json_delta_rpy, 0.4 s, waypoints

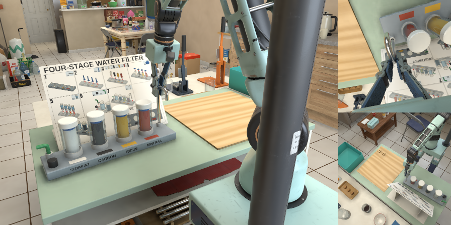R 539 18 173, 26 2 -97, -8 100 0, 11. Base. Camera -299 415 483, 81 -43 -39, -47 -88 -2

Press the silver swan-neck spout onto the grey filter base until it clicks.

{"arm": {"position": {"x": 0.1, "y": -0.2, "z": -14.8}, "rotation": {"roll": 0.0, "pitch": 0.0, "yaw": -0.1}, "grip": 0.00}}
